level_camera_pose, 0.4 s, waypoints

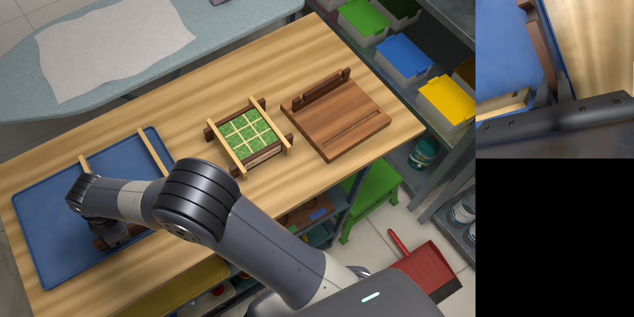R -323 968 321, 1 100 -1, 44 -1 -90, 12. Base. Camera 1009, -5 88 47, 100 5 0
R419742330501600499544499410012 B500500500

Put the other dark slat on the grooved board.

R420727330501600499544499410000
